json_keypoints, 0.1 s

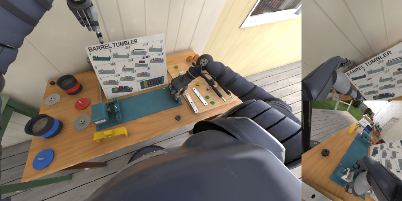R 360 -320 884, -1 2 -100, 12 99 1, 27, tips 15 18 124, 15 76 125, 7 43 73, -10 41 63, -22 40 57. L 610 -28 1179, 0 0 -100, -100 0 0, 96, tips 15 12 123, 21 -106 124, 4 -106 125, -13 -107 122, -28 -104 102. Base. Camera 112 -29 1386, 47 -22 -85, -43 -90 0
{"right": {"points": [361.4, -321.7, 1004.2, 357.3, -343.0, 883.9, 362.8, -296.6, 884.5], "thumb": [15.2, 17.6, 124.0], "index": [15.1, 75.8, 125.4], "middle": [6.6, 43.0, 72.6], "ring": [-9.6, 41.0, 62.6], "little": [-21.9, 39.9, 57.0]}, "left": {"points": [610.4, -27.8, 1299.0, 552.3, -27.8, 1179.0, 668.3, -27.8, 1178.9], "thumb": [15.1, 12.0, 123.1], "index": [21.1, -105.7, 124.2], "middle": [4.0, -106.2, 125.3], "ring": [-12.5, -106.9, 121.6], "little": [-28.1, -104.4, 102.2]}, "base": [0.0, 0.0, 0.000]}

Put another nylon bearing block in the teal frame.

{"right": {"points": [361.5, -321.8, 1004.6, 357.4, -343.2, 884.3, 362.9, -296.6, 885.0], "thumb": [15.5, 16.8, 124.0], "index": [15.6, 75.7, 125.4], "middle": [6.6, 43.3, 73.3], "ring": [-10.1, 41.1, 65.9], "little": [-21.5, 39.6, 58.4]}, "left": {"points": [610.4, -27.8, 1298.9, 552.4, -27.9, 1178.9, 668.4, -27.8, 1178.8]}}
